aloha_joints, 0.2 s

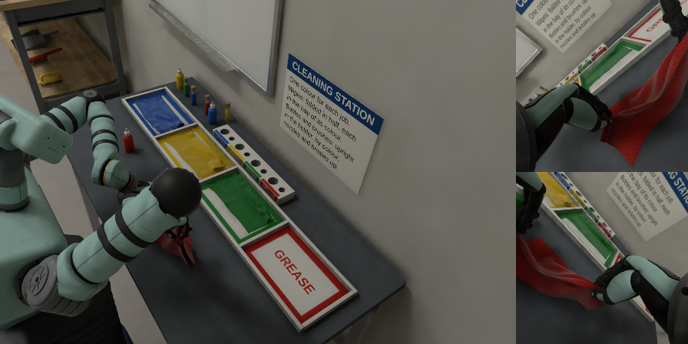R joints 142 47 -126 142 -144 69 -64, 406 -93 118, 0 1 -100, 100 -1 0, 2, tips 12 31 104, 17 43 106, 3 49 105. L joints 91 52 -80 141 81 -112 151, 406 66 90, 1 -12 -99, -100 -3 0, 0, tips 13 -33 104, 18 -44 105, 3 -45 105. Torso joints 173. Base. Camera 104 -780 1066, 47 56 -68, 80 -59 7
[1.581, 0.903, -1.399, 2.454, 1.414, -1.957, 2.635, 0.00, 0.013, -0.033, 0.104, 0.018, -0.044, 0.105, 0.003, -0.045, 0.105, 2.476, 0.814, -2.207, 2.478, -2.520, 1.203, -1.119, 0.03, 0.012, 0.031, 0.104, 0.017, 0.043, 0.106, 0.003, 0.049, 0.105, 0.173, 0.000, 0.000, 0.000]

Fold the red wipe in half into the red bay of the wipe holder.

[1.644, 0.914, -1.378, 2.443, 1.503, -1.966, 2.597, 0.00, 0.013, -0.034, 0.104, 0.018, -0.043, 0.105, 0.003, -0.045, 0.105, 2.493, 0.834, -2.207, 2.467, -2.489, 1.184, -1.149, 0.00, 0.012, 0.034, 0.104, 0.018, 0.041, 0.105, 0.003, 0.049, 0.105, 0.173, 0.000, 0.000, 0.000]
